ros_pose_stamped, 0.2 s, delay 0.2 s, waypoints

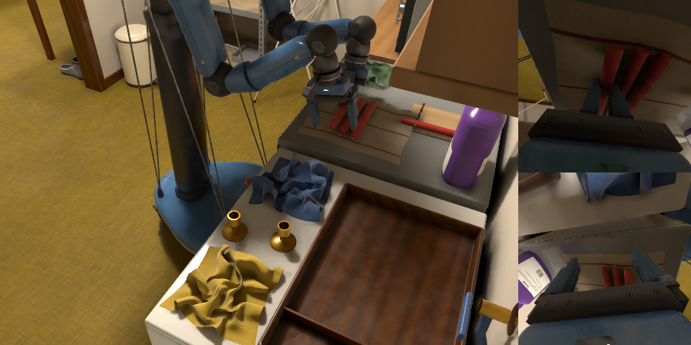R 517 -183 946, 26 0 -97, -97 1 -26, 94. L 490 22 877, 0 -26 -97, 100 -2 0, 20. Base. Camera 757 -1108 1610, -33 66 -67, 89 45 0
right_pose: {position: {x: 0.5171, y: -0.1829, z: 0.9463}, orientation: {x: -0.696, y: 0.706, z: -0.092, w: 0.092}}
right_gripper: {position: 0.0940}
left_pose: {position: {x: 0.4899, y: 0.0222, z: 0.8772}, orientation: {x: 0.708, y: 0.695, z: -0.092, w: 0.092}}
left_gripper: {position: 0.0201}
base: {forward: 0.0000, left: 0.0000, turn_left: 0.000}

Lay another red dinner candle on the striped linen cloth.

right_pose: {position: {x: 0.5175, y: -0.1829, z: 0.9465}, orientation: {x: -0.696, y: 0.706, z: -0.092, w: 0.093}}
left_pose: {position: {x: 0.4900, y: 0.0217, z: 0.8740}, orientation: {x: 0.707, y: 0.695, z: -0.092, w: 0.093}}
left_gripper: {position: 0.0165}
base: {forward: 0.0000, left: 0.0001, turn_left: 0.000}
